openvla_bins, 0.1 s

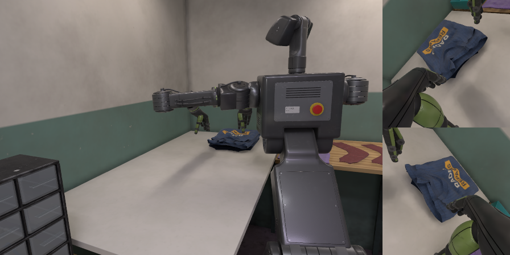R 279 8 1374, 4 98 17, 5 -17 98, 96, tips 15 -12 123, 21 106 124, 4 106 126, -13 107 121, -28 104 102. L 64 17 1435, 1 98 19, -64 15 -75, 96, tips 16 12 123, 21 -103 125, 4 -107 125, -13 -107 122, -28 -101 104. Base. Camera 461, -4 -98 -20

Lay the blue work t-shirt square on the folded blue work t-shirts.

130 126 125 129 127 127 255 128 128 128 128 128 128 128 128 128 128 128 128 128 128 128 123 129 122 128 126 127 255 128 128 128 128 128 128 128 128 128 128 128 128 128 128 128 128 128 128
